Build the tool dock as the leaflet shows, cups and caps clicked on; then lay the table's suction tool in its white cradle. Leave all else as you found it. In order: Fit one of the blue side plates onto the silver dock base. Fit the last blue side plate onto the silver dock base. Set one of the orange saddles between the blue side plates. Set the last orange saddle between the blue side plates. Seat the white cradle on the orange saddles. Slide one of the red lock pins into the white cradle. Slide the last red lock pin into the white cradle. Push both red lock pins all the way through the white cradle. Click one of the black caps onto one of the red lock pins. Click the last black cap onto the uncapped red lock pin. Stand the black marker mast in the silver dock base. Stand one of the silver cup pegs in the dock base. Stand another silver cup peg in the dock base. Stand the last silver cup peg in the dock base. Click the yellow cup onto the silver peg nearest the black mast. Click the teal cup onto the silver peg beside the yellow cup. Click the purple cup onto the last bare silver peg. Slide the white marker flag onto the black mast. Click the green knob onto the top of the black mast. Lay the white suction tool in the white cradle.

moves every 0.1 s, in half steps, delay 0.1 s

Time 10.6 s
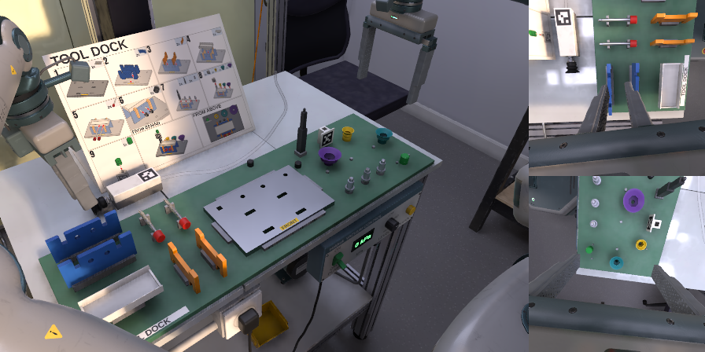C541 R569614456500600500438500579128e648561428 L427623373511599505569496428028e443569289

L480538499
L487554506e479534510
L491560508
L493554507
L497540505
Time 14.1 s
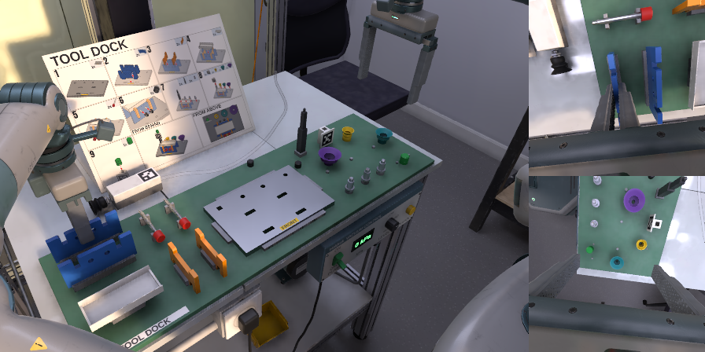C541 R569614456500600500438500579128e649561428 L422646374500600500561500421008e437579289

L517450503
L543442513e522466519
L575448525
L602462535
L619478542
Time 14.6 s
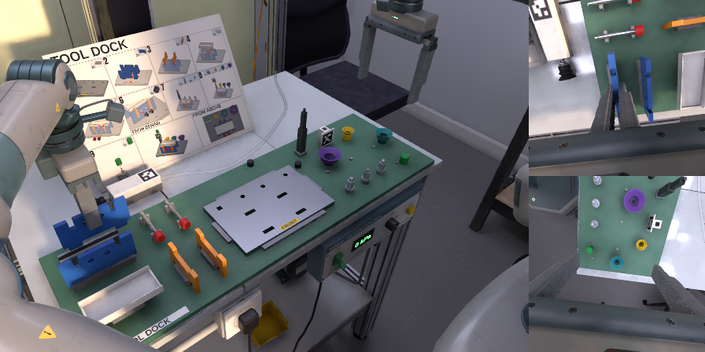C541 R569613455500600500438500579128e649561428 L429638376500600500561500421008e440575291

L628490545500500500500e533466547
L632494546
L632496546
L634498546
L634498548e542472564
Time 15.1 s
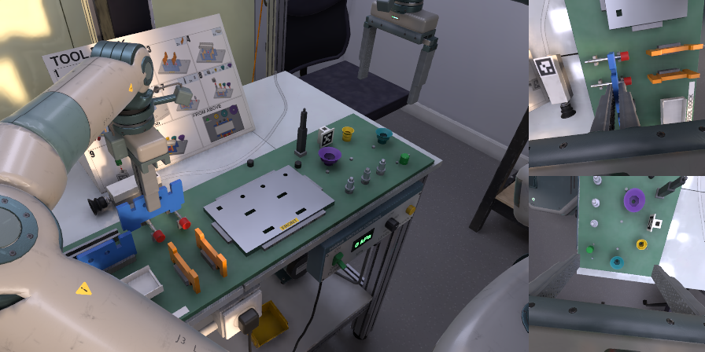C541 R569614456500600500438500579128e649561428 L454636385499600500561500421008e447568299

L632498548e548470567
L632498546e553470570
L632498546e555474572
L634498546e557476573
L630500544e559480573
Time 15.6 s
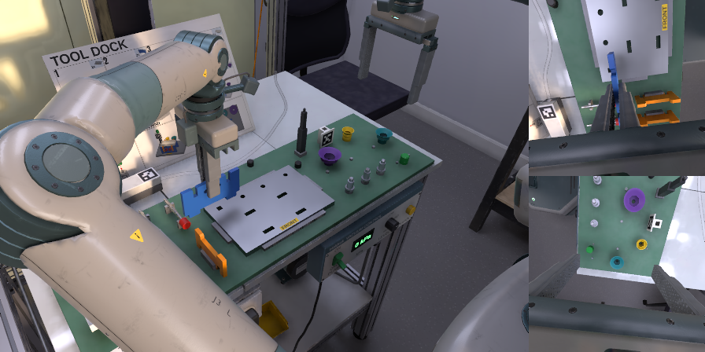C541 R569614456500600500438500579128e649561428 L480636395499600500561500421008e456561311

L623502542e559484571
L606510536e552492564
L582520528e540498554
L556528519
L530528509
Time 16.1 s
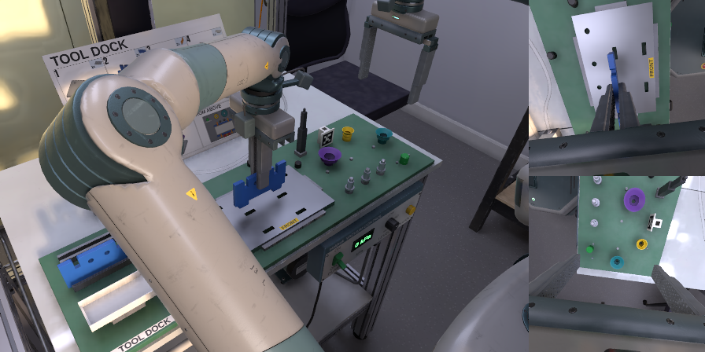C541 R569614456500600500438500579128e649561428 L501638402499600500561500421008e468558324

L513522502
hold
L502506498
hold
hold
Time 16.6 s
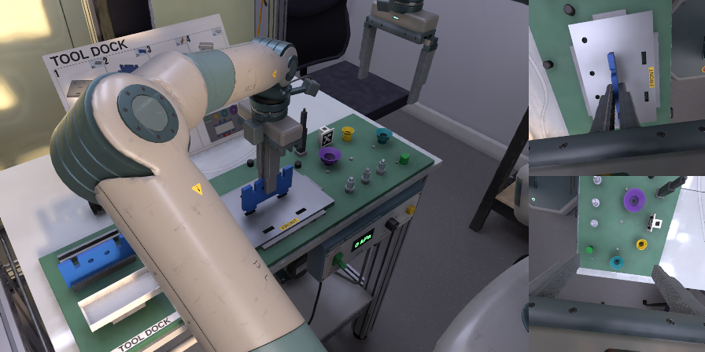C541 R569614456500600500438500579128e649561428 L504642403500600500561500421008e469559327

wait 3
L499498496
L497498496
hold
hold
L499498496
hold
hold
L499500496
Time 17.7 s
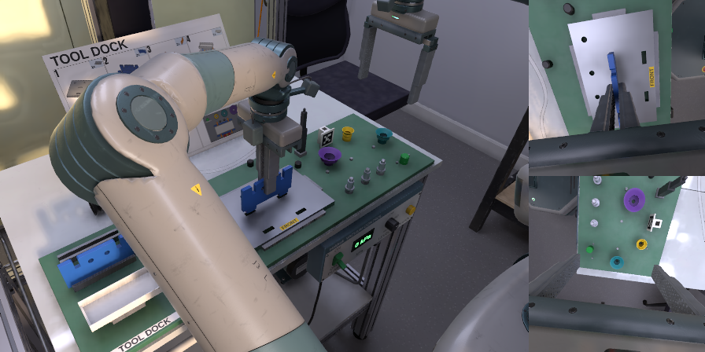C541 R569614456500600500438500579128e649561428 L504642403500600500561500421008e469559327

L499504496
L497508496
L497510496
L499510496
L500510498
L500512498
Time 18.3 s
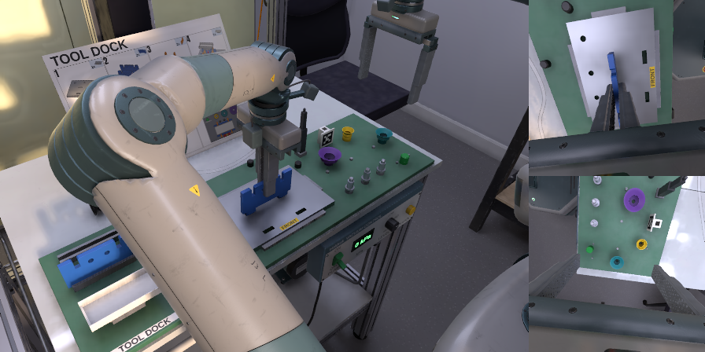C541 R569614456500600500438500579128e649561428 L504644403500600500561500421008e468559327

L500512498
L500510498
hold
hold
L500498498
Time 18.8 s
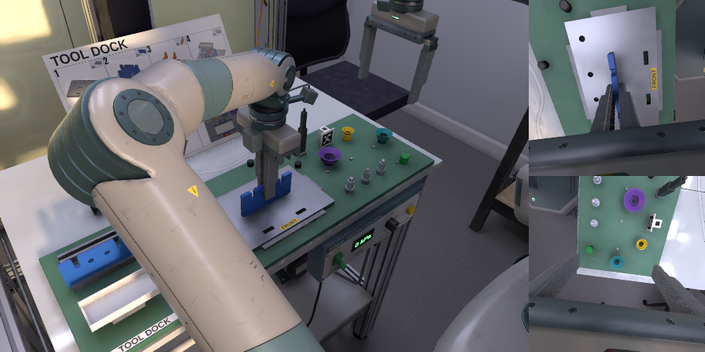C541 R569614456500600500438500579128e649561428 L504646403500600500561500421008e467560327

hold
hold
hold
L499498496500500500514
hold
hold
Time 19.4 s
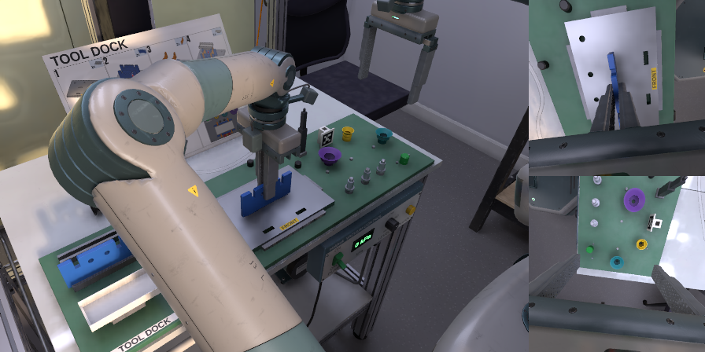C541 R569614456500600500438500579128e649561428 L504646403500600500561500421016e468560327

hold
hold
L500484498
L500464498
L497444494
L490432490
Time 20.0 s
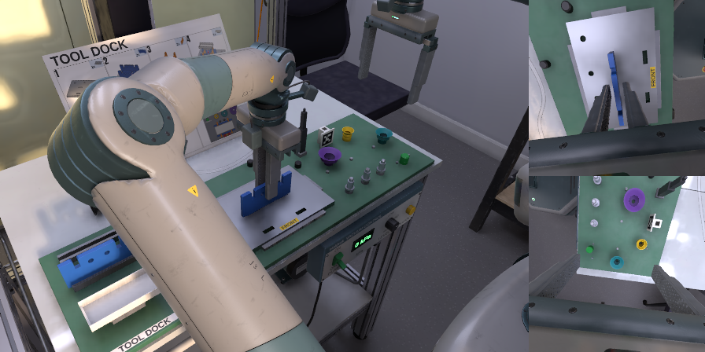C541 R569614456500600500438500579128e649561428 L503643403500600500561500421022e468560327

L463436474
L429450453500500500506e467492441
L400466438e450502423
L384480429e441510415
L379490426e439520415
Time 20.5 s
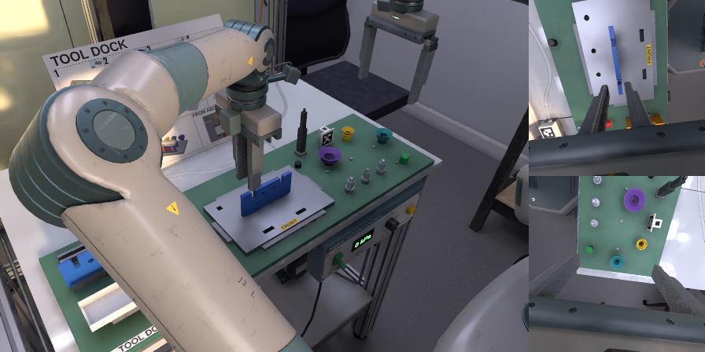C541 R569614456500600500438500579128e649561428 L492633397500600500561500421028e464557318

L379494426e439524415
L379494426e443528417
L379494424e447530418
L379496424e451532419
L379496424e456534422
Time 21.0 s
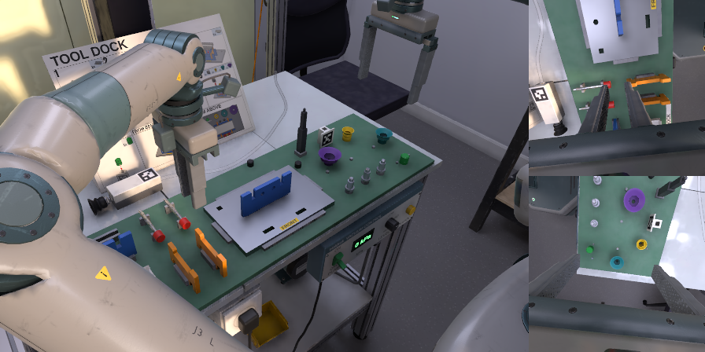C541 R569614456500600500438500579128e649561428 L468632383501600501561500421028e452562300

L379496426e461534426
L379496426
L384498429
L393500431
L406508439e478530453
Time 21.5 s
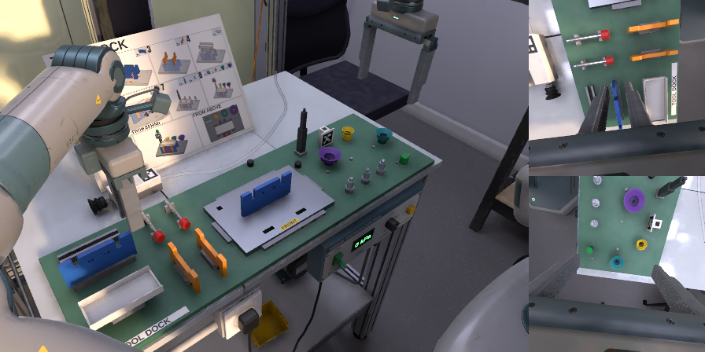C541 R569614456500600500438500579128e649562428 L444631369501600501561500421028e443568284

L424514450
R502498498 L449520466
L472520480
L488518492
hold
